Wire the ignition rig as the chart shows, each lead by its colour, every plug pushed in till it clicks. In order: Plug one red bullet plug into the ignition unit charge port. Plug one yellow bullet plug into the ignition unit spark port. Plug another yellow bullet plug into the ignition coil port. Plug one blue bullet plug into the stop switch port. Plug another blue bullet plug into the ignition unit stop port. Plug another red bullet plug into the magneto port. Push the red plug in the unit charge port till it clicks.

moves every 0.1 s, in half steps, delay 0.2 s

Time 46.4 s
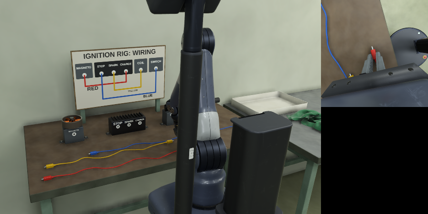C522 R538675554531594514540500409012e532549502

R482452518500464500500
R477460522500462500500
R471468527500462500500
R468476530500464500500
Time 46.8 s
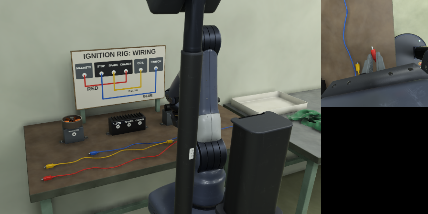C522 R534664557528594520560500420012e535546492

R467486534500464500500
R466494538501462502500
R466498536501462502500
R466500536500462500500
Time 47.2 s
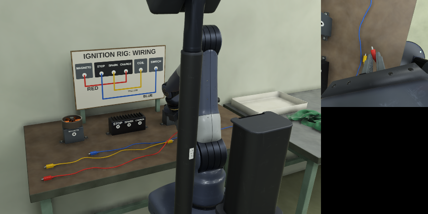C522 R527659564521594527580499440012e535546490

R464500537500462500500
R464502537502462501500
R466500538502462501500
R466500536500462500500
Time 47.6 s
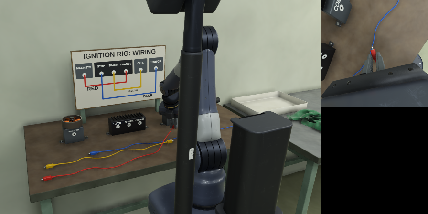C522 R519659572512594532594500465012e533547494

R466500536500462500500
R464502535500462500500
R465502533502464501500
R466502532501464502500
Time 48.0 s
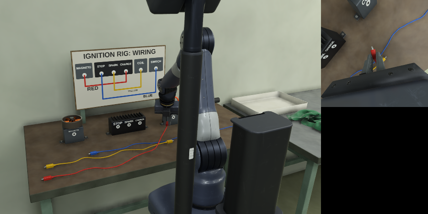C522 R511660580502594534600500494012e531549500

R464502529499464502500
R463504527500466500500
R460506524500466500500
R461508520502468501500
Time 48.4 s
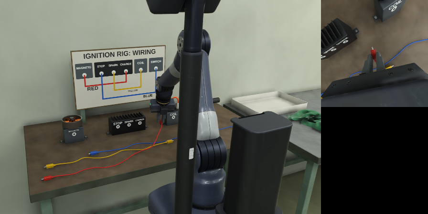C522 R503661587493594533598500521012e529551505

R463508514502476501500
R466508509500486500500
R478504504
hold
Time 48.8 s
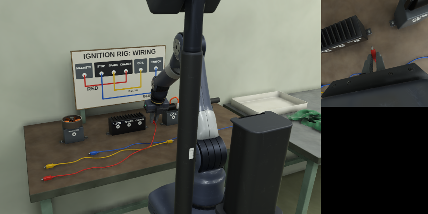C522 R494663591486594531591500541012e526554511

hold
R502500499
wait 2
R502498499
hold
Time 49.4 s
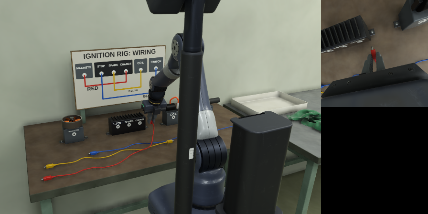C522 R492663592486594531591500542012e525555512

R502498499
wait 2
R483506495
R462516493500498500500
R456524495
R462524501
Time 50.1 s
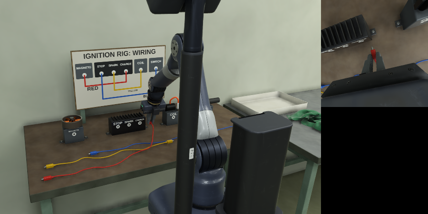C522 R490664591486594531591500542012e524555512

R472518510
R482508518
R490502518
R493498517
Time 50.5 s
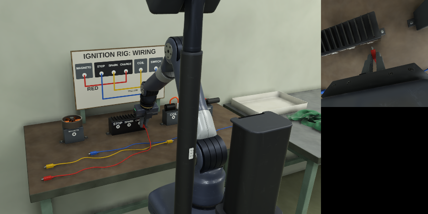C522 R482669592486594531591500542012e519558516

R495498515
R492498519
R492498521
R492500521
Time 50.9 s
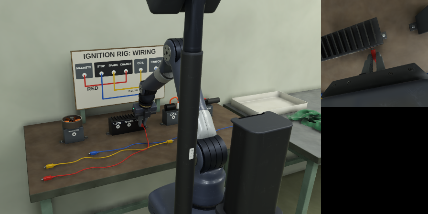C522 R481669595486594530591500542012e518560518

hold
R496500513505500504500
hold
hold
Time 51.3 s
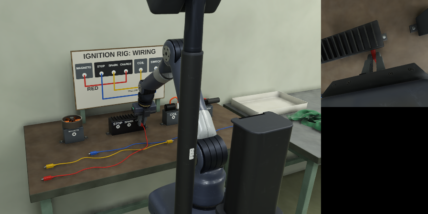C522 R480669596487595529591500542012e517561519

R499500504
R502500499
R503498497
hold
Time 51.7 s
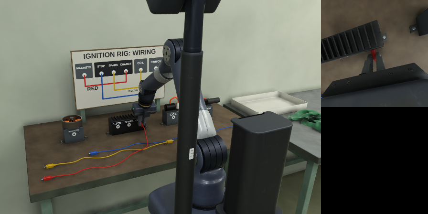C522 R480669596486594530591500542012e518561519

hold
R502498499500500500516
hold
hold
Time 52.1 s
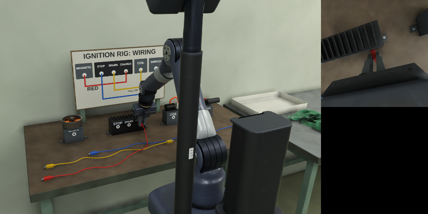C522 R480669596485594531591500542012e518560519

hold
hold
hold
R506480485
R510462467500498500500
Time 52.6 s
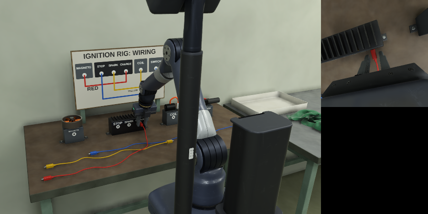C522 R480669596485594531591500542028e518560519

R502454442500488500500
R490460422500478500500
R469474416500470500500
R449486418500464500500
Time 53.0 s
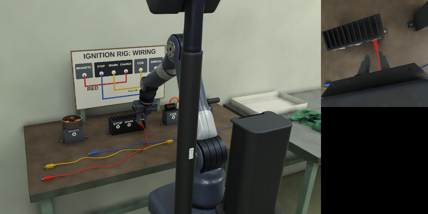C522 R481661587483594530588500548028e521555511

R432494426500460500500
R424498434498462499500
R422500439498462499500
R420500441500462500500
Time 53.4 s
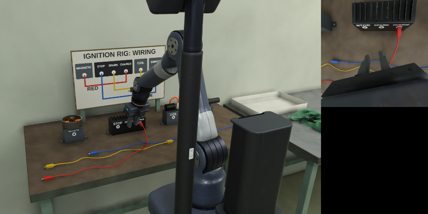C522 R469659570476594525572500570028e521551501

R420498441500460500500
R418498438499460502500
R420498439499462502500
R418500438500462500500
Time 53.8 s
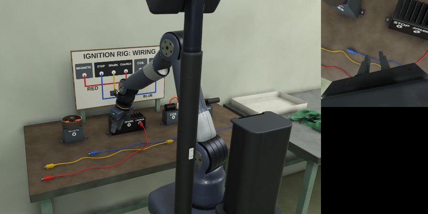C522 R451659557471594517549499587028e516552499

R422500439500462500500
R420498439499460502500
R421498441498462501500
R420498441499462502500
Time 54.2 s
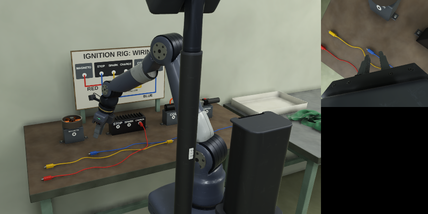C522 R433659543467594508522499598028e508554497

R420498441500462500500
R420498439500460500500
R423502442499462502500
R425506442499464502500
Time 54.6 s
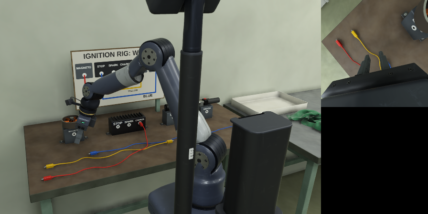C522 R415659530467594498492500600028e499558496

R432518447499466502500
R439530451499468502500
R456532464499478502500
R473526477500490500500
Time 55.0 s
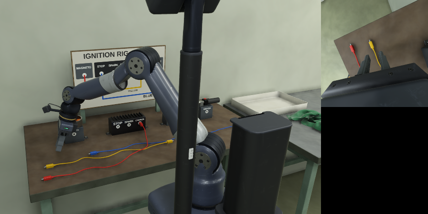C522 R399662518468594489465500594028e488565495

R489516486500496500500
R499504496
hold
hold
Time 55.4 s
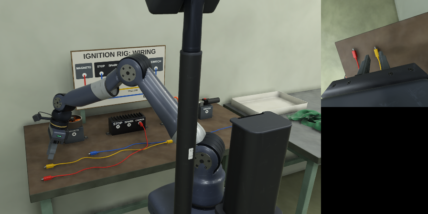C522 R393667513469594486458500591028e481571494

hold
hold
hold
R502496501
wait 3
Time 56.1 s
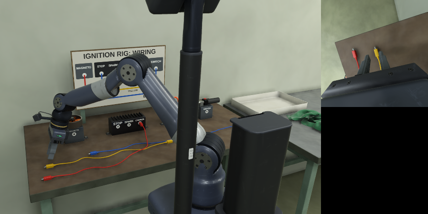C522 R393667514469594486458500591028e481571494

R503516503
R503532505
R503538505499500502500
R503536503
R503532503
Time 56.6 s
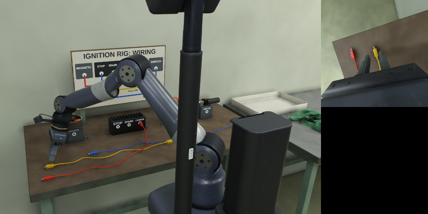C522 R393671514469594486458500591028e480572495

R502524501
R502514499
hold
hold
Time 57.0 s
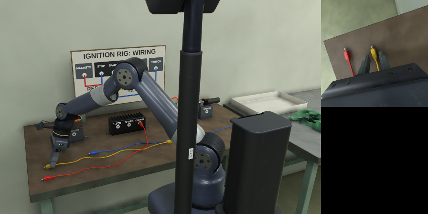C522 R394678515469594486458500591028e477575497

R502496499500500500472
hold
R500498500
hold
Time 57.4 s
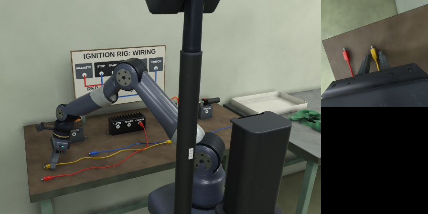C522 R394678515469594486458500591026e477575497

hold
hold
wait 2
R507476504
R512452508500504500500
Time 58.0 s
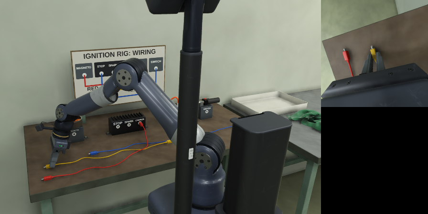C522 R393678515469594486458500591012e477575497

R519436514500516500500
R525434520498528499500
R533440529498536499500
R542454535500538500500
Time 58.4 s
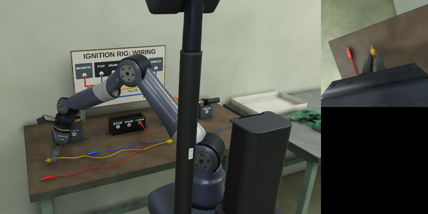C522 R395670517468594487463500593012e481571496

R548470541500538500500
R551484546500536500500
R552494549500536500500
R554498549501538498500
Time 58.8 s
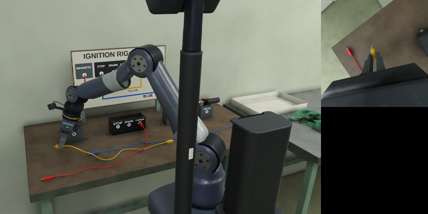C522 R404660524465594496491501600012e491563495

R555500548501538498500
R555500548502536501500
R555500548500536500500
R555500548500538500500
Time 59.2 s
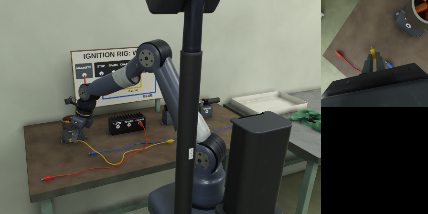C522 R415659535466594506519501598012e497559496

R554500549500538500500
R554500549500536500500
R556500550501538498500
R553500547501538498500
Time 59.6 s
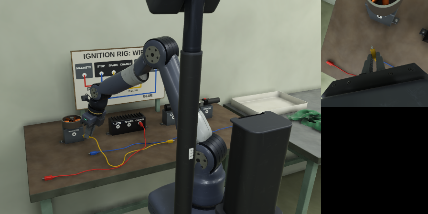C522 R426660545469594515545501589012e503556497

R552500549500538500500
R552502549500536500500
R550504548500536500500
R547506545500534500500
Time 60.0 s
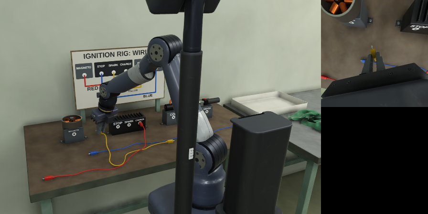C522 R438660557475594523569501572012e506555499

R545508547500534500500
R543508544501530498500
R537508538501520498500
R530508532500512500500
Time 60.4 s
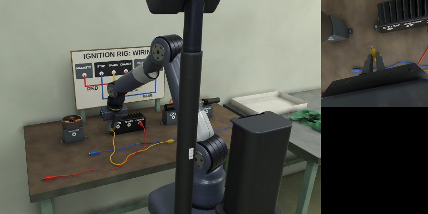C522 R447661566481594528584501554012e508556503

R517504520502506501500
hold
R501498498500500500500
hold
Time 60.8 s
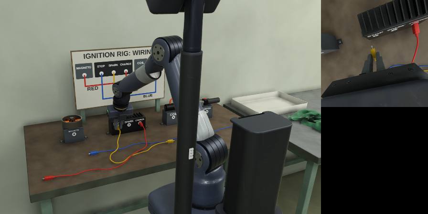C522 R454663574485594531591500542012e509557506

hold
R502498499
hold
R513500506
R532504518
